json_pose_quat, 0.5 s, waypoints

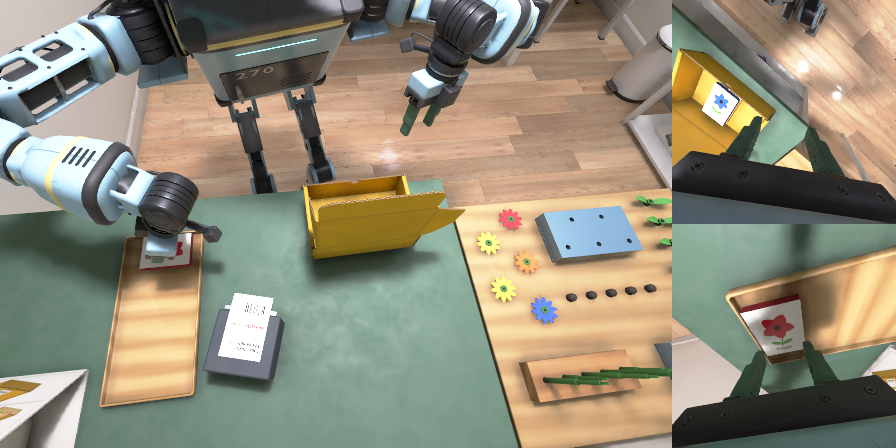R 446 -352 60, -12 -46 -88, 97 -23 -2, 52. L 397 241 171, 9 -16 -98, -24 95 -18, 60. Base. Camera 785 -102 707, -38 17 -91, 33 94 4
{"right": {"position": [0.446, -0.352, 0.060], "rotation": [0.147, 0.758, 0.604, -0.197], "gripper": 0.052}, "left": {"position": [0.397, 0.241, 0.171], "rotation": [0.035, -0.127, 0.988, -0.087], "gripper": 0.060}, "base": [0.000, 0.000, 0.000]}

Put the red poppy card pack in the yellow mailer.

{"right": {"position": [0.452, -0.351, 0.028], "rotation": [0.146, 0.756, 0.608, -0.192]}}
